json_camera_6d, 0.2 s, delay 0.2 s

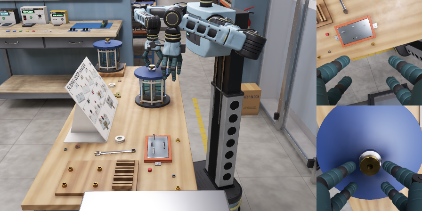R -28 -226 1713, 0 90 44, -98 -8 18, 39, tips 18 -27 131, 19 28 131, -19 27 131, -19 -27 131. L 54 -125 1250, -1 90 44, 30 -42 86, 56, tips 19 36 131, 19 -37 131, -19 -36 131, -19 36 131. Base. Camera 755, -1 -90 -44
{"right": {"position": [-0.028, -0.226, 1.713], "rotation": [-0.203, 0.427, -0.881, -0.979, -0.085, 0.185], "gripper": 0.039, "thumb": [0.018, -0.027, 0.131], "index": [0.019, 0.028, 0.131], "middle": [-0.019, 0.027, 0.131], "ring": [-0.019, -0.027, 0.131]}, "left": {"position": [0.054, -0.125, 1.250], "rotation": [-0.954, -0.139, 0.264, 0.298, -0.420, 0.857], "gripper": 0.056, "thumb": [0.019, 0.036, 0.131], "index": [0.019, -0.037, 0.131], "middle": [-0.019, -0.036, 0.131], "ring": [-0.019, 0.036, 0.131]}, "base": [0.000, 0.000, 0.000]}

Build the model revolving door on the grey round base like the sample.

{"right": {"position": [-0.046, -0.223, 1.709], "rotation": [0.737, 0.289, -0.610, -0.675, 0.328, -0.661], "gripper": 0.039, "thumb": [0.018, -0.028, 0.131], "index": [0.019, 0.028, 0.131], "middle": [-0.019, 0.026, 0.131], "ring": [-0.019, -0.027, 0.131]}, "left": {"position": [0.054, -0.125, 1.250], "rotation": [-0.954, -0.138, 0.265, 0.299, -0.420, 0.857], "gripper": 0.056, "thumb": [0.019, 0.036, 0.131], "index": [0.019, -0.037, 0.131], "middle": [-0.019, -0.036, 0.131], "ring": [-0.019, 0.036, 0.132]}, "base": [0.000, 0.000, 0.000]}
